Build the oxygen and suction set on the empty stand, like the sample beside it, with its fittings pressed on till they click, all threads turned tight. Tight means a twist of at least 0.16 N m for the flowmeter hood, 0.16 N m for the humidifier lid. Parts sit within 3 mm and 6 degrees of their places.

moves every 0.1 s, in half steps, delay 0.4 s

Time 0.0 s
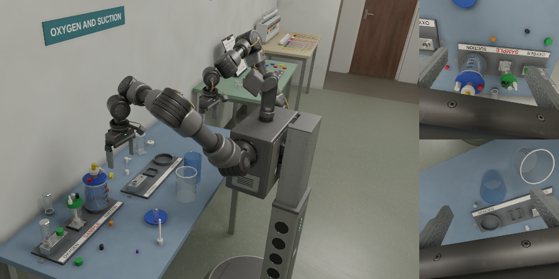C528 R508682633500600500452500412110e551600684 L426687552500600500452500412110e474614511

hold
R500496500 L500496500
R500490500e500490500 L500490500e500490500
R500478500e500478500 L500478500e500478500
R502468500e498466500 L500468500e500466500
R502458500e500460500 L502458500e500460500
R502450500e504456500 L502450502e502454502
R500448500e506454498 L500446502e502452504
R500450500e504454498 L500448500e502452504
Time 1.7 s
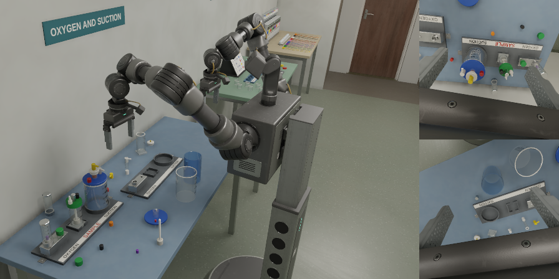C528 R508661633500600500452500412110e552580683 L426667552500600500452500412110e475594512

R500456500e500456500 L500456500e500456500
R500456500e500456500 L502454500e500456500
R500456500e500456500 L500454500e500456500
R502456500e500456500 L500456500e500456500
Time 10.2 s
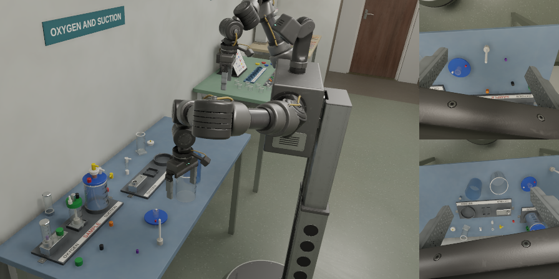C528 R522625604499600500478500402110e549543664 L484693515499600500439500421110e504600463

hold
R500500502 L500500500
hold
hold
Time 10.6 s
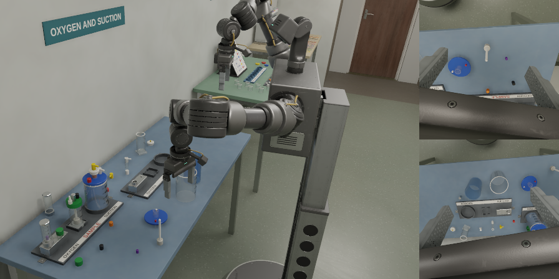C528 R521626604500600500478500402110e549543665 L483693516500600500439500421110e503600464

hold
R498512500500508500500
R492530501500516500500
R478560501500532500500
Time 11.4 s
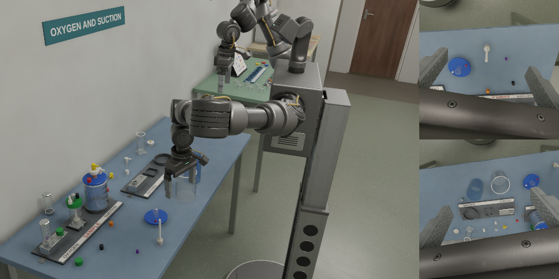C528 R520629604500600500471500404110e547545665 L483693516500600500439500421110e503600464

R456624503500568500500e425578481
R456624505500568502500
R454626503500568502500
R454624503500568502500
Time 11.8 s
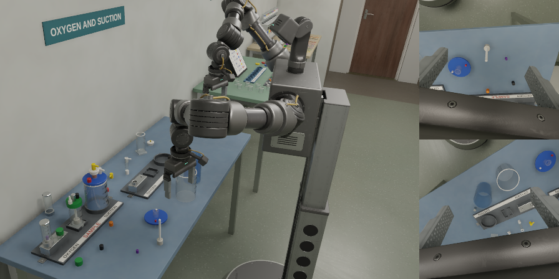C528 R511652605501600500434501425110e532556662 L483693516500600500439500421110e503600464

R452624505500568502500
R452624505500568502500
R452626505500570502500
R454624505500568502500
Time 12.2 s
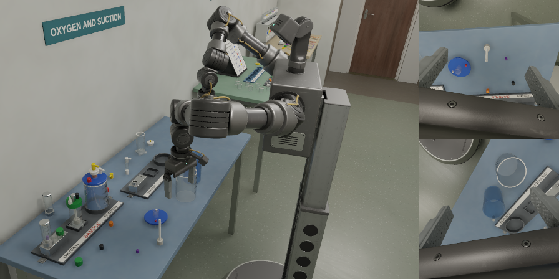C528 R502677605501600500407501464110e516573659 L483693516500600500439500421110e503600464

R456620503498564502500e473604490
R464610502498554502500
R472594504500540502500
R484566501500522502500
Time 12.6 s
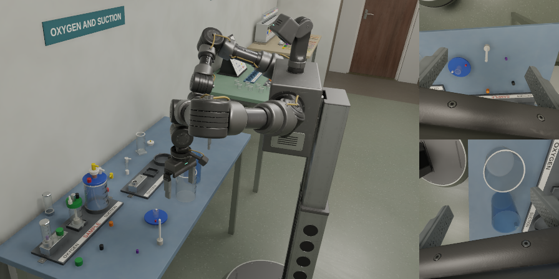C528 R493703606501600501401501512110e506595656 L483693516500600500439500421110e503600464

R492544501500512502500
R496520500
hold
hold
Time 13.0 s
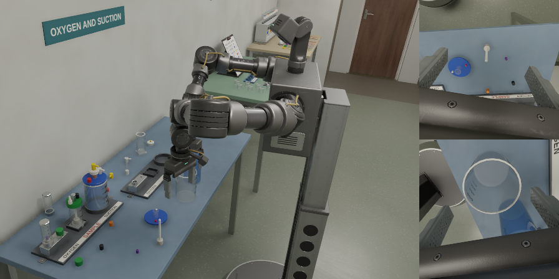C528 R486724607500600500410500544110e501615654 L483693516500600500439500421110e503600464

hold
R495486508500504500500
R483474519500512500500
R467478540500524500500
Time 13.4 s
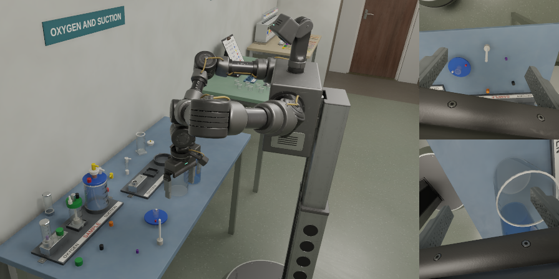C528 R486728607500600500412500547110e501620653 L483693516500600500439500421110e503600464

R456494555500532500500
R459512551500528500500
R472524532500518500500
R489520513500508500500
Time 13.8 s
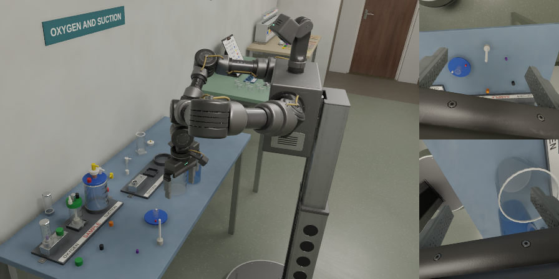C528 R483725609500600500415500552110e501619654 L483693516500600500439500421110e503600464

hold
R500500498
R500498500500500500500
hold
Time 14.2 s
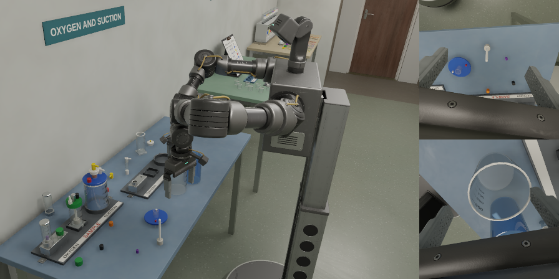C528 R476728618500600500425500566110e501621660 L483693516500600500439500421110e503600464

hold
hold
R494504506
R489508513
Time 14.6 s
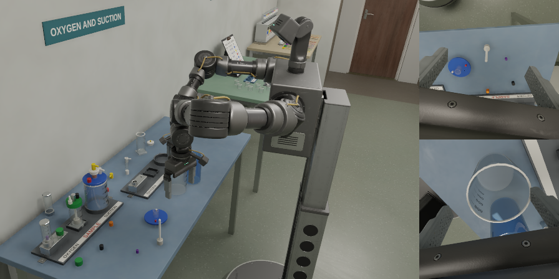C528 R476728618500600500425500566110e501622660 L483693516500600500439500421110e503600464

R489518515
R493528511
R496538506
R500540500
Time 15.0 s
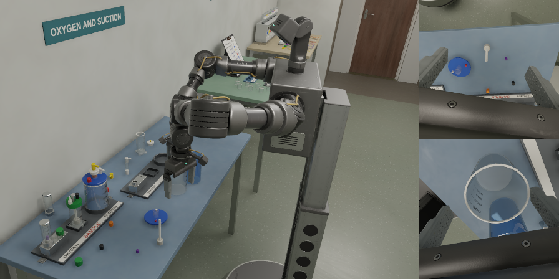C528 R475728619500600500425500566110e501622661 L483693516500600500439500421110e503600464

R500534500
R500526500
hold
R502504500
